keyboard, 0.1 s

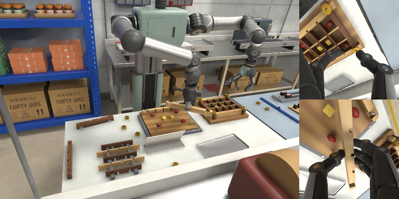R 244 594 958, 10 95 29, 32 -31 90, 12, tips 0 -17 145, 23 14 146, 0 13 146, -23 14 147. L 598 543 1115, 0 100 0, 94 0 -35, 28, tips 0 24 145, 23 -101 131, 0 -22 147, -23 -103 129. Base. Camera 713, 2 50 86, 100 -4 0

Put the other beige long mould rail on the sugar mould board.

R> a14 s12 q8 x12 L> x1
